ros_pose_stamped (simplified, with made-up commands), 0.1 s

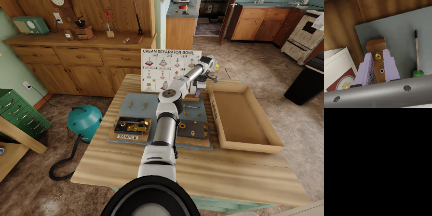R 830 -384 62, 0 0 -100, -95 30 0, 19. Base. Camera 248 -17 613, 67 -14 -73, -21 -98 0
pose: {position: {x: 0.8297, y: -0.3842, z: 0.0623}, orientation: {x: -0.591, y: 0.807, z: 0.000, w: 0.001}}
gripper: {position: 0.0194}
base: {forward: 0.0000, left: 0.0000, turn_left: 0.000}

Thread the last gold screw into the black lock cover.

pose: {position: {x: 0.8297, y: -0.3842, z: 0.0611}, orientation: {x: -0.591, y: 0.807, z: -0.001, w: 0.001}}
gripper: {position: 0.0004}
base: {forward: 0.0001, left: 0.0000, turn_left: 0.000}
